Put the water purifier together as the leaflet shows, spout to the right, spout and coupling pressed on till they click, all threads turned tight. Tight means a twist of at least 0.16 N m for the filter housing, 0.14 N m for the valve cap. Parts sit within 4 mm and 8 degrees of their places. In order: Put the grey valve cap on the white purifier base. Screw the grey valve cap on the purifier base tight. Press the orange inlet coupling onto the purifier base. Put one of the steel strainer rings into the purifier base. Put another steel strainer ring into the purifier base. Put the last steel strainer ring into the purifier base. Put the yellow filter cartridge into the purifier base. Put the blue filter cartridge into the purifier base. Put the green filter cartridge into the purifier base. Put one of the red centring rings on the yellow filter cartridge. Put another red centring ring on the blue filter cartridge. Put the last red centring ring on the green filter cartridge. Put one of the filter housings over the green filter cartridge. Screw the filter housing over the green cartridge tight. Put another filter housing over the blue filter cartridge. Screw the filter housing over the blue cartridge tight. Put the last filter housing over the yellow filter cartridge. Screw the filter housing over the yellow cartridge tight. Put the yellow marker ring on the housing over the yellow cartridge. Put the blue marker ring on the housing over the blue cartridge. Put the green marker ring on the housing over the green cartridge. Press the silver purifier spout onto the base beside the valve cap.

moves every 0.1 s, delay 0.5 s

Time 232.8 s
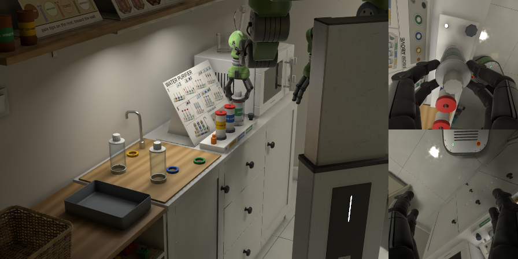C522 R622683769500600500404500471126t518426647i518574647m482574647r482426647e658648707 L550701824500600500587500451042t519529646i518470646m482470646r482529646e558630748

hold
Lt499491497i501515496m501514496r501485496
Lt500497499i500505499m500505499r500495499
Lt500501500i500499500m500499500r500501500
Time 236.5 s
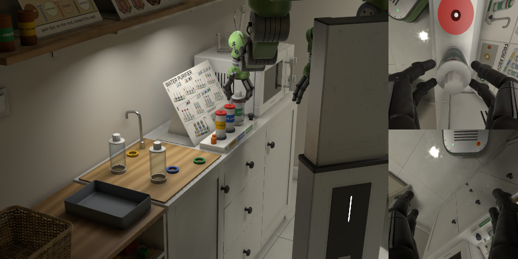C522 R622683769500600500404500471126t518426647i518574647m482574647r482426647e658648707 L550701824500600500404500527058t518537646i518463646m482463646r482536646e558636747

L500499499500469500500
L500499499500483500500t500496500i500505500m500505500r500495500
Lt500496500i500505500m500505500r500495500
L500499498t500496500i500505500m500499500
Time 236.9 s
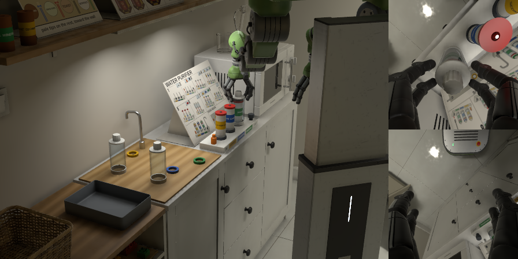C522 R622683769500600500404500471126t518426647i518574647m482574647r482426647e658648707 L550701824500600500417500445057t518536646i518463646m482463646r482536646e558637747

L500499498501502500500t500498500i500503500m500503500
L500499498501512500500t500493499i500511498m500512498r500489498
L500499498500524500500t500488497i500519495m500520495r500482495
L500500499500537500500t500487496i500521494m500521494r500480494
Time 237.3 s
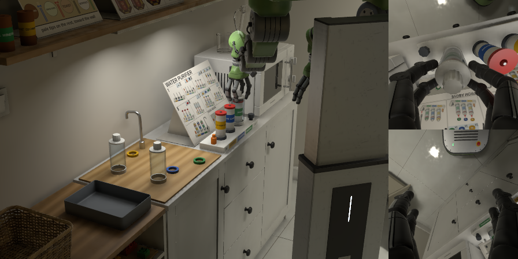C522 R622683769500600500404500471126t518426647i518574647m482574647r482426647e658648707 L550701824500600499436499423047t518531646i518468646m482468646r482531646e558637747

L500500498500546500500
L500499498500550500500
L500499498500551500500
L500499498500551500500
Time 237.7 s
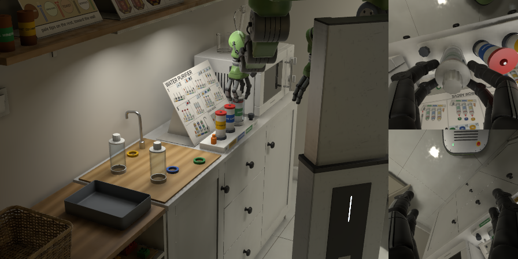C522 R622683769500600500404500471126t518426647i518574647m482574647r482426647e658648707 L550701824500600500424500436044t518529646i518470647m482469646r482529646e558637747

L500499498500551500500
L500499498500551500500
L500499498500552500500
L500499498500552500500
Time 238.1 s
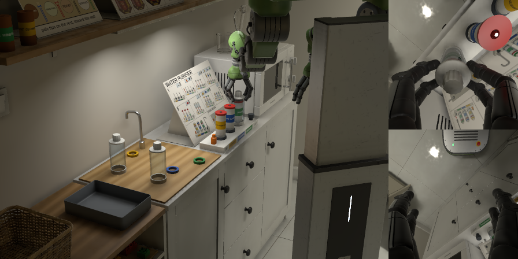C522 R622683769500600500404500471126t518426647i518574647m482574647r482426647e658648707 L550701824500600500400500492043t519529646i518470646m482470646r482529646e558637747

L500499498500551500500
L500499498500551500500
L500499498500552500500
L500499498500552500500
